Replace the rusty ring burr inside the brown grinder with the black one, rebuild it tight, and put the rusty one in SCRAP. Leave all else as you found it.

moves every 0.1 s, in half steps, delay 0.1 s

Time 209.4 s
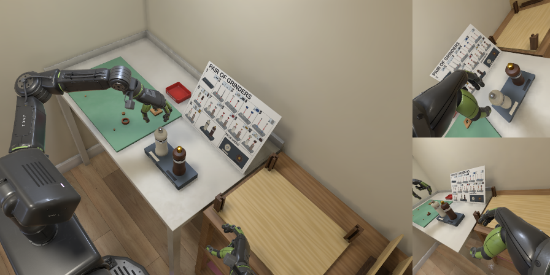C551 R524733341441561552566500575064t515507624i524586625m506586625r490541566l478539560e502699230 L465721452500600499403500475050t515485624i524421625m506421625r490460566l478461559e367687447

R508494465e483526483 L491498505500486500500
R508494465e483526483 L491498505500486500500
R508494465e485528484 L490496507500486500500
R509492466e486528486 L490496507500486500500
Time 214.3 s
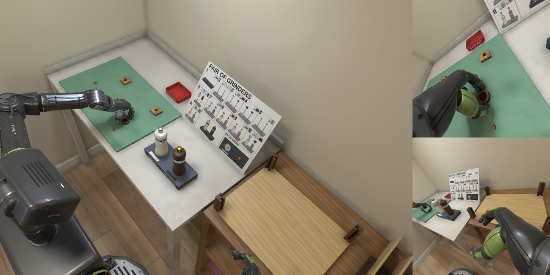C551 R530730322440560553566499575064t515507624i524586625m506586625r490541566l478539560e493713223 L424773494500600500440500420036t515479624i524428625m506427625r490460566l479461560e342708443

Lt500496500i500505500m500504500
Lt500499500i500501500m500504500
Lt500501500i500499500m500504500
Lt500495499i499503499m500501499l500500499
Lt501488498i499506499m500502499r500500497l500500497
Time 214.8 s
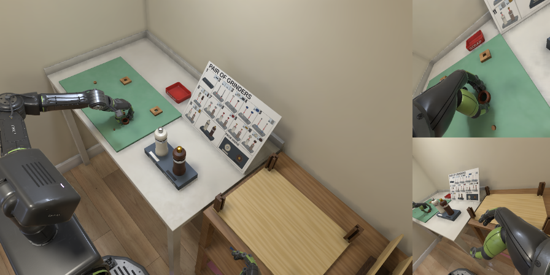C551 R530730322440560553566499575064t515507624i524586625m506586625r490541566l478539560e493713223 L424773494500600500440500420031t515478625i524431625m506432625r490460566l479461560e342708443

Lt501490498i500505499m500501499l501500497
Lt501491498m500503499r500500497
Lt500491498i499506499m500504499r500500497l501499498
Ll500500498
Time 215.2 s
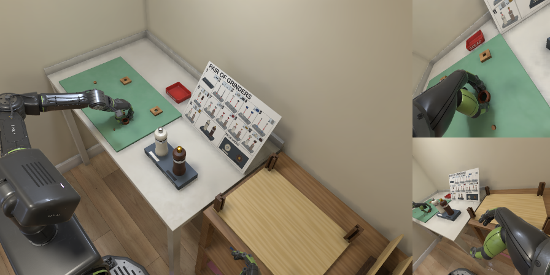C551 R530730322440560553566499575064t515507624i524586625m506586625r490541566l478539560e493713223 L424773494500600500440500420028t515475624i524432626m506431625r490460562l479460556e342708443

Lr500500497l500500498
L500496500t501490498m500505499r500500497l500500498
L500476500l500499498
L500450500i499506498m500505498r500499498l500499498
L500424500r500499498l500499498
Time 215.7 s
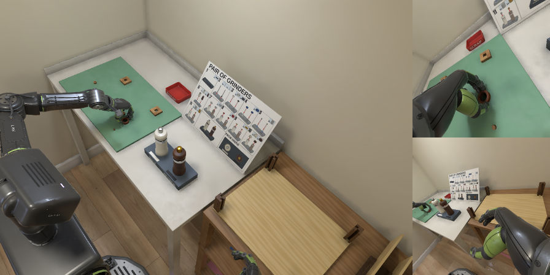C551 R530730322440560553566500575064t515507624i524586625m506586625r490541566l478539560e493713223 L424770494500600500440500420028t515475624i524432626m506432625r490460559l479460553e341708442

L501412499
L501422499t501488498r500499499l500499499
L500446500t501487497i499506499
L500472500r499499499
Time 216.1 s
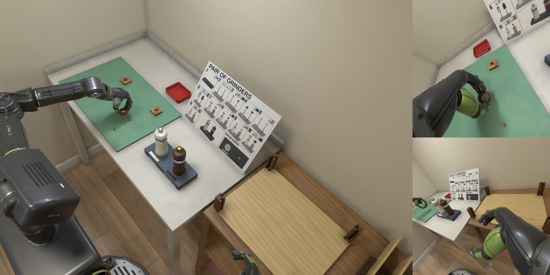C551 R530730322440560553566499575064t515507624i524586625m506586625r490541566l478539560e493713223 L424754494500600500440500420028t515475624i524433625m506432625r490459557l478459551e340706442

Lt501488497r499499499
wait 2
L500500500
hold
L500500500
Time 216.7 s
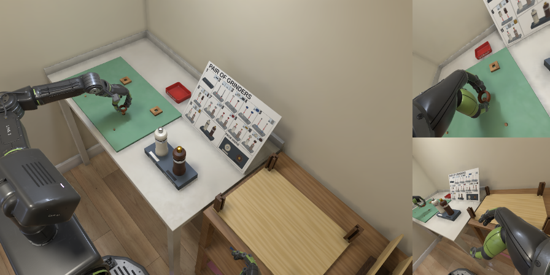C551 R530730322440560553566499575064t515507624i524586625m506586625r490541566l478539560e493713223 L424752494500600500440500420028t515475624i524432626m506431625r490458556l478458551e340706442

hold
L500500500
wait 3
B503506500
B509515500
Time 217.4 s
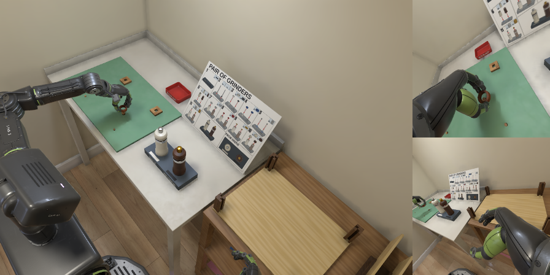C551 R530730322440560553566499575064t515507624i524586625m506586625r490541566l478539560e493713224 L424752494500600500440500420028t515475624i524432626m506431625r490458556l478458551e340706442

B516527500
R497498511497500500500 B522537500
B527545500
B530551500
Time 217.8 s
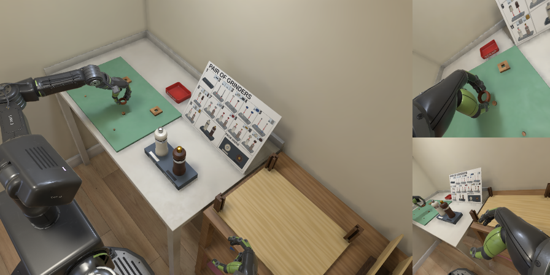C551 R526730339440561552566500575064t515507624i524586625m506586625r490541566l478539560e490713240 L420752511500600500440500420028t515475624i524432626m506431625r490458556l478458551e337706459

R501498501 B532554500
B533555499
B532554499
B530551500
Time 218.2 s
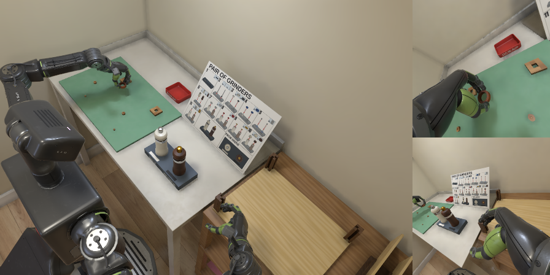C551 R522730366440561552566500575064t515507624i524586625m506586625r490541566l478539560e485713267 L416752538500600500440500420028t515475624i524432626m506431625r490458556l478458551e332706486

B527546500
L500496497 B523538500
B517529500
B511518500
